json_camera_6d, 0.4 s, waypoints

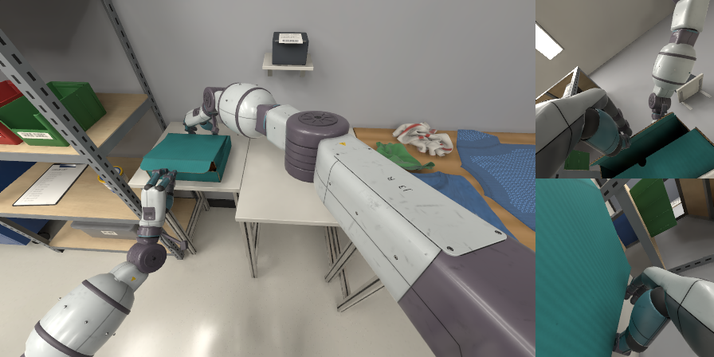R -289 -209 896, -1 26 96, -99 -13 3, 76, tips 21 9 153, 30 106 154, 6 106 155. L -322 -8 660, 4 -69 72, -2 72 69, 0, tips 20 -49 153, 30 -64 155, 6 -63 154. Base. Head 0 48. Camera 584, 0 -67 -74
{"right": {"position": [-0.289, -0.209, 0.896], "rotation": [-0.134, 0.956, -0.262, -0.991, -0.131, 0.029], "gripper": 0.076, "thumb": [0.021, 0.009, 0.153], "index": [0.030, 0.106, 0.154], "middle": [0.006, 0.106, 0.155]}, "left": {"position": [-0.322, -0.008, 0.660], "rotation": [0.999, 0.040, -0.015, -0.019, 0.724, 0.690], "gripper": 0.000, "thumb": [0.020, -0.049, 0.153], "index": [0.030, -0.064, 0.155], "middle": [0.006, -0.063, 0.154]}, "base": [0.000, 0.000, 0.000], "head": [0.000, 0.839]}

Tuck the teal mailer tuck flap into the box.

{"right": {"position": [-0.289, -0.209, 0.896], "rotation": [-0.136, 0.959, -0.248, -0.991, -0.132, 0.031], "gripper": 0.076, "thumb": [0.021, 0.009, 0.153], "index": [0.031, 0.106, 0.154], "middle": [0.006, 0.106, 0.154]}, "left": {"position": [-0.321, -0.018, 0.670], "rotation": [0.999, 0.040, -0.015, -0.019, 0.724, 0.689], "gripper": 0.000, "thumb": [0.021, -0.050, 0.152], "index": [0.030, -0.061, 0.154], "middle": [0.006, -0.062, 0.153]}, "base": [0.000, 0.000, 0.000], "head": [0.000, 0.839]}
